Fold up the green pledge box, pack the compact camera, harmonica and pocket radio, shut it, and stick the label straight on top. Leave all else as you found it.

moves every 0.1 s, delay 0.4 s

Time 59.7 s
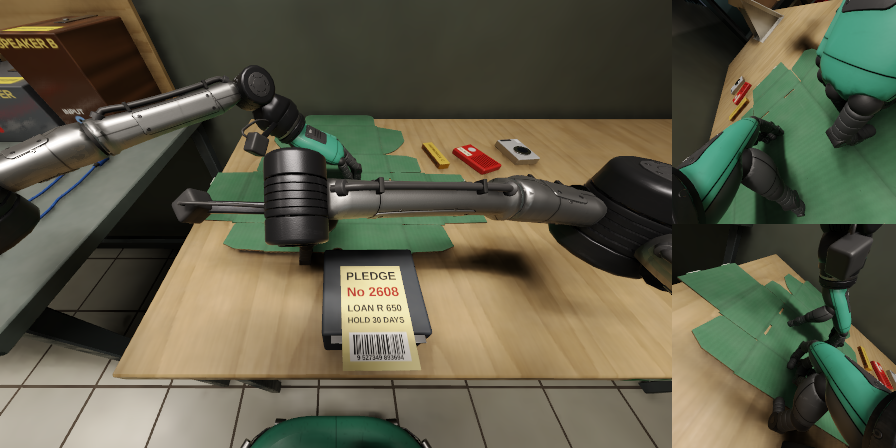C550 R493578307500600500500500600028t516517607i516577608m506543574r490540566l479539559e579542286 L502579342503600508400503500096t510512623i520397625m502396624r488396622l472398603e417535283 E500530

R502496513493500500500
Rt497503496
L498522500
R502504507500501500500t497502497
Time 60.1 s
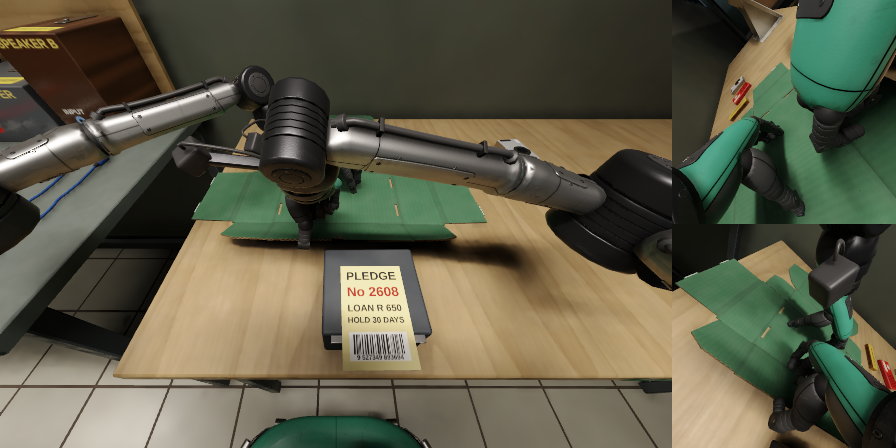C550 R493574309500599484500516599027t516517607i516577608m506543574r490540566l479539559e578541287 L502579342503600508400503500096t510512623i520397625m502396624r488396622l472398603e417535283 E500530

Rt497501497
hold
R500502503500500500500
R501501501506500500500t497500498
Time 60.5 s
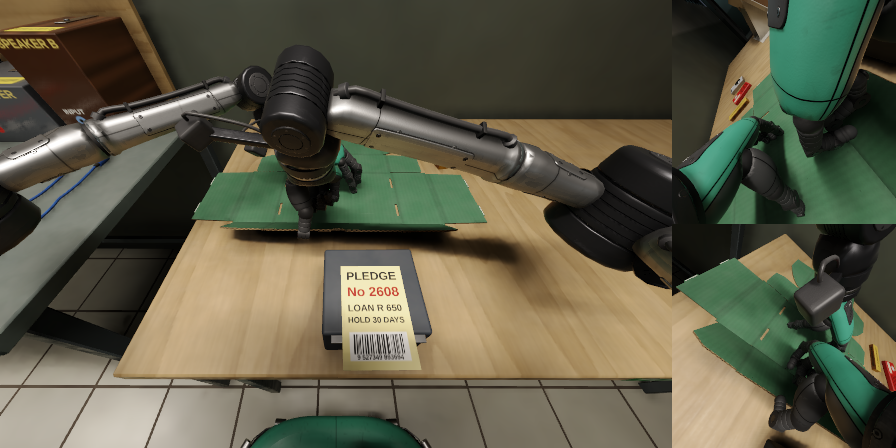C550 R493572310500598479500521598026t516519606i516577608m506543574r490540566l479539559e577540287 L502579342503600508400503500096t510512622i520397625m502396624r488396622l472398603e417535283 E500530

R502500499512500500500t500498500
R502498496515500500500t502496502
R500497494516500500500
R499497493516500500500t501498501
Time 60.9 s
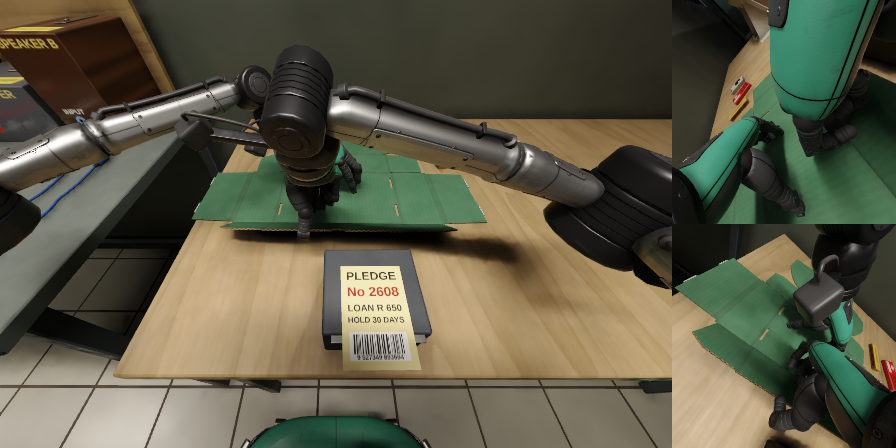C550 R493572310499598479501521598025t515520605i516577608m506543574r490540566l479539559e577540287 L502579342503600508400503500096t510512622i520397625m502396624r488396622l472398603e417535283 E500530

R500499493514500499500
R500511491508500499500e499499500
R500523489
R500530493500500500500
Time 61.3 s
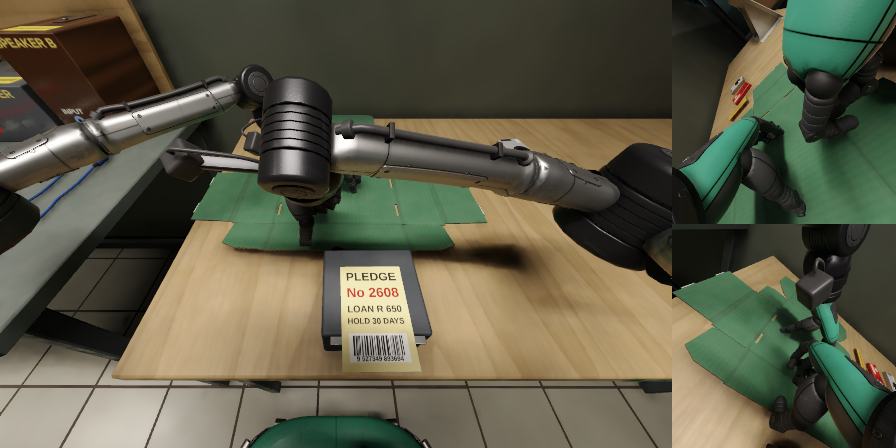C550 R494571308499600500500500600027t515518606i516577608m506543574r490540566l479539559e579539287 L502579342503600508400503500096t511513622i521397625m503396624r488396622l472398603e417535283 E500530

R501530500
R504520510
R508508518
R509498521
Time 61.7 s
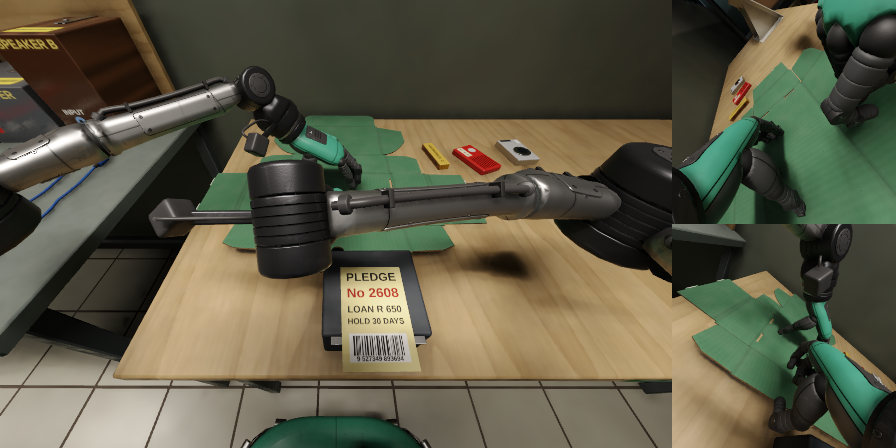C550 R494574304500599514500486599028t516517607i516577608m506543574r490540566l479539559e578539287 L502580342503600508400503500096t511513622i521397625m503396624r488396622l472398603e417535283 E500530

R507492520e509491499
R507485518
R507481518
R509482519t500500499
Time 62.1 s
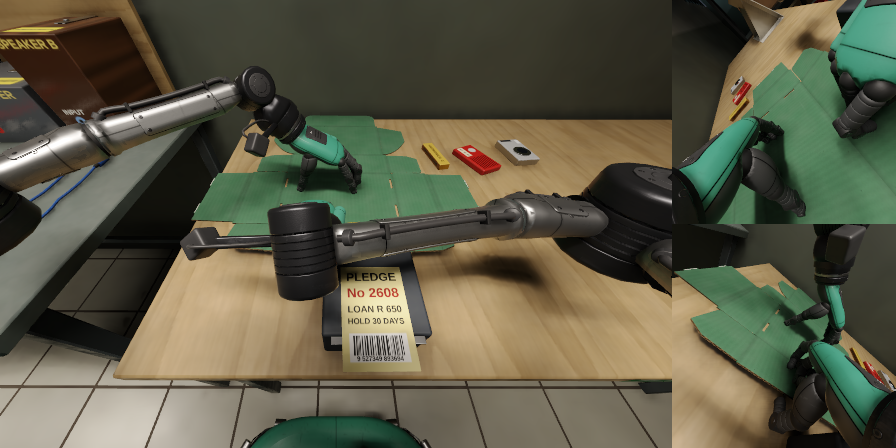C550 R495582307500599514500486599028t516517607i516577608m506543574r490540566l479539559e581543285 L502580342503600508400503500096t511513622i521397625m503396624r488396622l472398603e417535283 E500530

R515486521t499501499
R529490521
R544493519t497502498e541495481
R551495517t496503498e546495475
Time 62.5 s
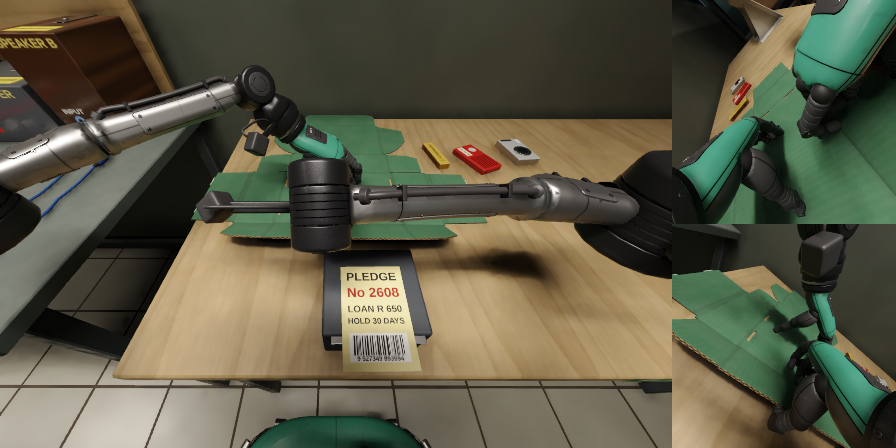C550 R498576313500599514500486599029t517516608i516577608m506543574r490540566l479539559e584539285 L502579342503600508400503500096t511513623i521397625m503396624r488396622l472398603e417535283 E500530

R550496516500500500500t496503498e543496473
R545498518500500500500e536498474
R538499521t497502499e528499478
R526502524t497502499e515500487
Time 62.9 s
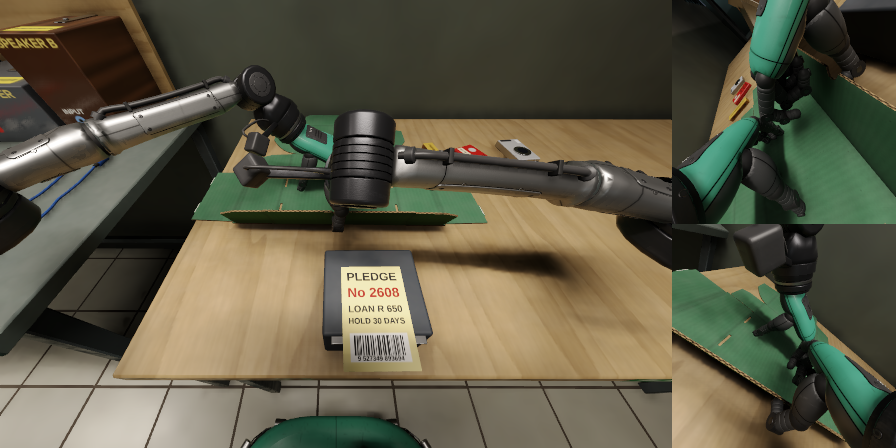C550 R509571320500599514500486599030t518515608i516577608m506543574r490540566l479539559e595537281 L502579342503600508400503500096t511512623i521397625m503396624r488396622l472398603e418535283 E500530

R514506525e505501495
R506509524
R502511520
R501512515t499501499
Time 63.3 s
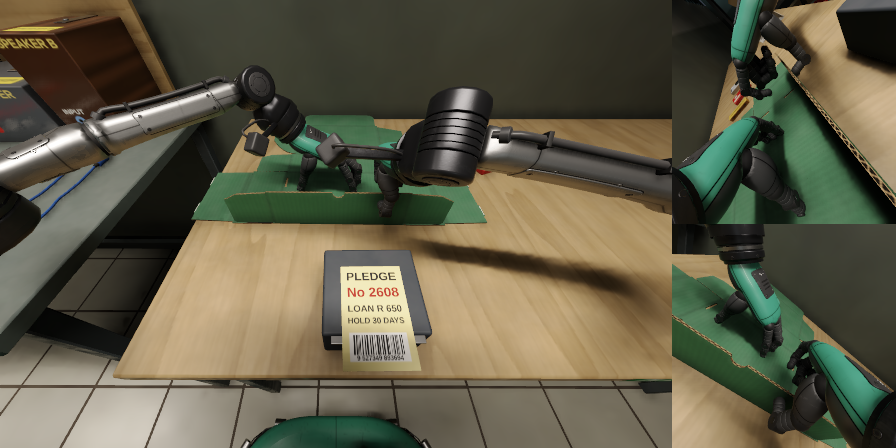C550 R527569326500599514500486599028t516517607i516577608m506543574r490540566l479539559e609536270 L502579342503600508400503500096t511512623i520397625m503396624r488396622l472398603e417535283 E500530

R500510512
hold
R501506506t500501499
Rt501501499
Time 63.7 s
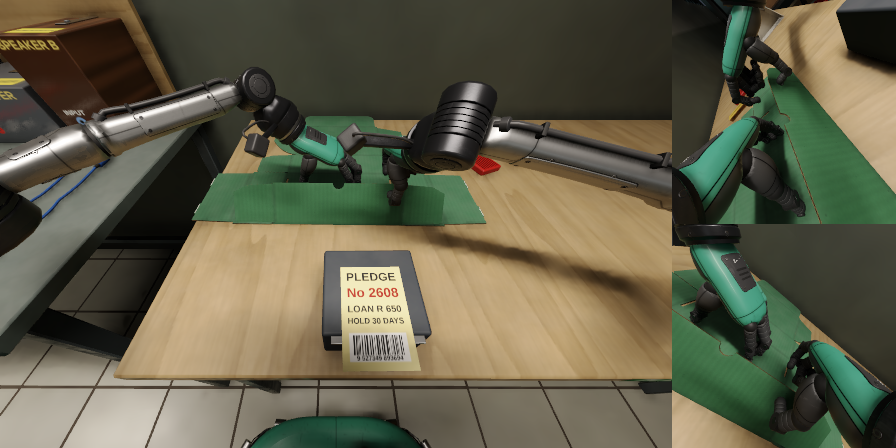C550 R530572334500599514500486599028t515517606i516577608m506543574r490540566l479539559e610537270 L502580342503600508400503500096t511512623i520397625m503396624r488396622l472398603e418535283 E500530

hold
R500505504500499500500
R499500499502493502500t501501499
R498495494504487504500
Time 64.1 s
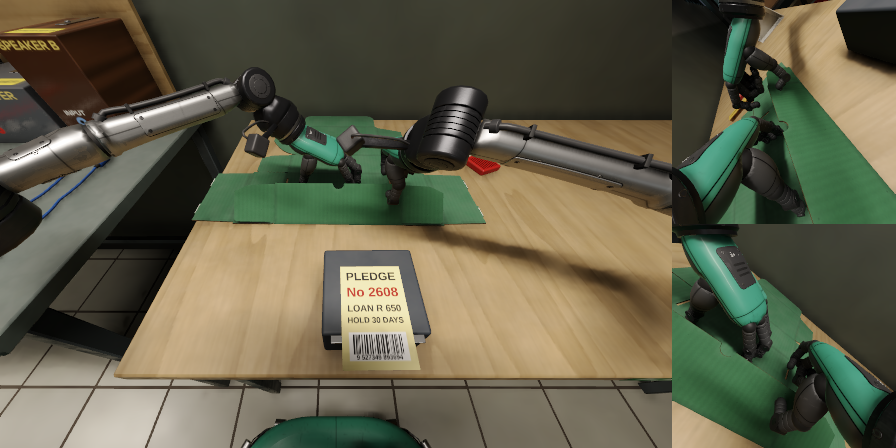C550 R530573336500599514500486599028t514516607i516577608m506543574r490540566l479539559e609538271 L502580342503600508400503500096t510512622i520397625m503396624r488396622l472398603e417535283 E500530

R497491490505483504500
R497490488505482505500
R498490488505482505500t501500500
R499490488505482505500
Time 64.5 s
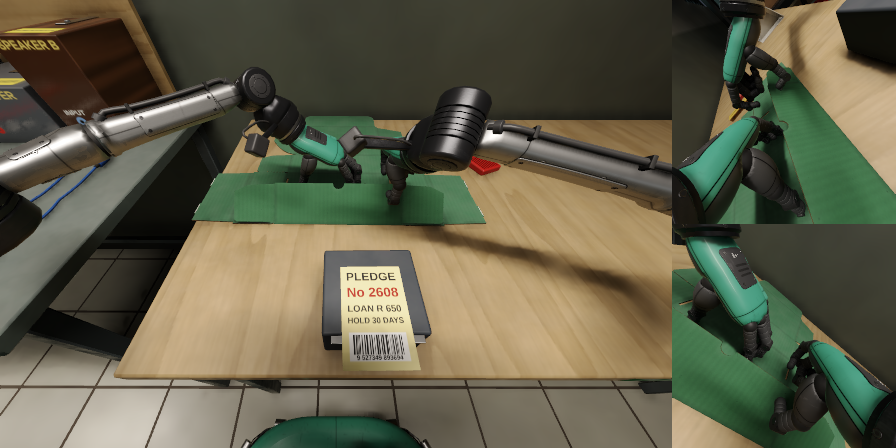C550 R530572335498599515496485599028t515517606i516577608m506543574r490540566l479539559e611538269 L502580342503600508400503500096t511512622i520397625m503396624r488396622l472398603e418535283 E500530

R499489487504482505500
R500490487504482505500
R502490487504482505500t499499500
R503491487504481504500
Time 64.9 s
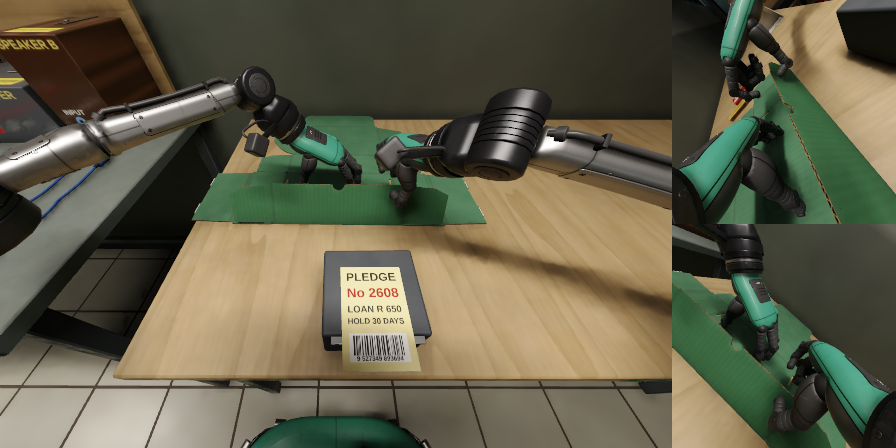C550 R529568329488597520473477594027t516517606i516577608m506543574r490540566l479539559e618537260 L502580342503600508400503500096t511513623i521397625m503396624r488396622l472398603e417535283 E500530

R505491487505481504500
R506491487505482505500
R508492487504483505500
R509494488504482505500
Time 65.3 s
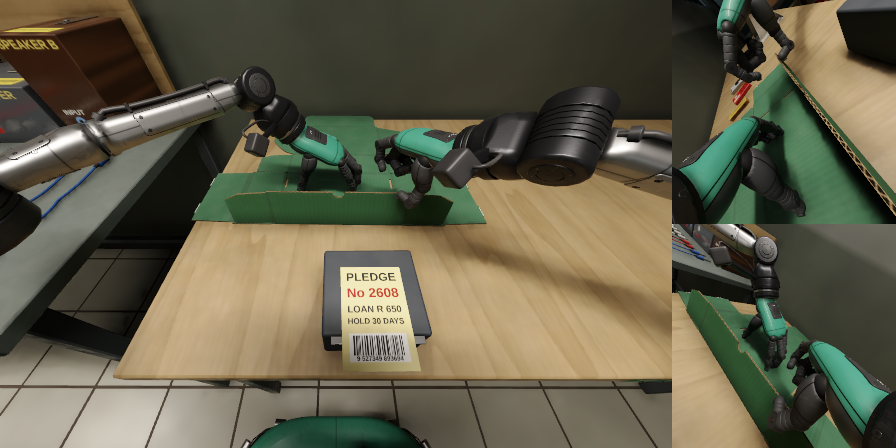C550 R528563323477595522452469582028t517517607i516577608m506543574r490540566l479539559e625536250 L502580342503600508400503500096t511513622i521397625m503396624r488396622l472398603e417535283 E500530

R511497490504482505500
R513499492504483505500
R515501493504483504500
R515502493504482504500
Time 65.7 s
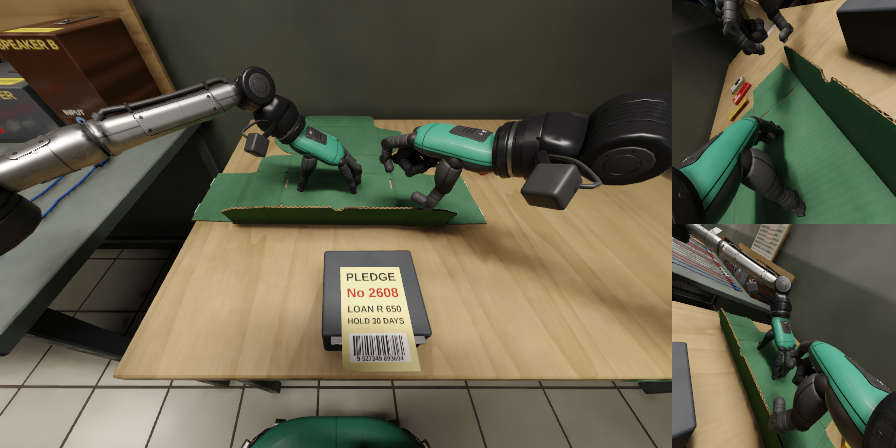C550 R530558316466592521434461564028t516517607i516577608m506543574r490540566l479539559e629534240 L502580342503600508400503500096t511513622i521397625m503396624r488396622l472398603e417535283 E500530

R516503493504481504500
R516504494504481505500
R515507494504482505500
R513511495503483504500
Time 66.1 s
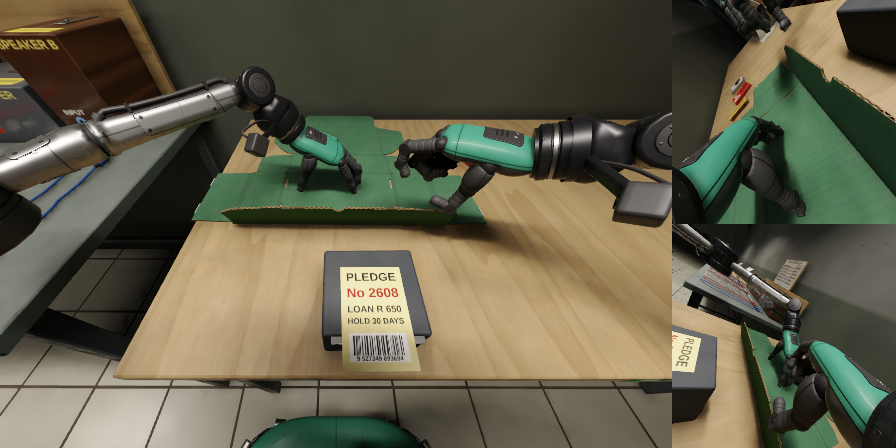C550 R535556311455588517423452543028t516517607i516577608m506543574r490540566l479539559e632534232 L502580342503600508400503500096t511513622i520397625m503396624r488396622l472398603e417535283 E500530

R510522497502488502500
R506532499500494501500
R501534501
R498528504
